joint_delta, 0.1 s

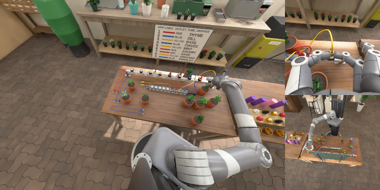R joints 56 107 96 91 70 -52 -60, 856 -26 144, 76 26 -60, 37 -93 6, 6, tips 0 -18 158, 30 94 177, 0 12 161, -30 93 176. Torso joints 745. Base. Head 35 61. Camera -7 194 857, 40 28 -87, 57 -82 0

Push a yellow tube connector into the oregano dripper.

R500499495498500505500494t500511493i500500500m500484490r500501500 T501 B500500500
